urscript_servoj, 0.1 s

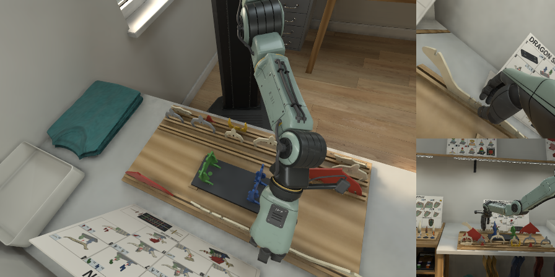R joints -11 47 40 -27 -54 41, 862 95 63, 6 -5 -100, 93 -35 7, 16, tips 20 39 149, 31 74 150, 8 74 150, -13 48 79. Torso joints 676. Base. Camera 936 26 656, -52 -17 -84, -10 99 -14
servoj([-0.1982, 0.8131, 0.7038, -0.4629, -0.9414, 0.7121])
rq_move(220)
set_thumb([0.020, 0.039, 0.149])
set_index([0.031, 0.074, 0.150])
set_middle([0.008, 0.074, 0.150])
set_ring([-0.013, 0.048, 0.079])
set_torso([0.676])
set_base([0.000, 0.000, 0.0000])

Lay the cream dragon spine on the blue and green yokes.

servoj([-0.1984, 0.8202, 0.6646, -0.4743, -0.9118, 0.7313])
rq_move(229)
set_thumb([0.020, 0.042, 0.149])
set_index([0.031, 0.070, 0.150])
set_middle([0.008, 0.071, 0.150])
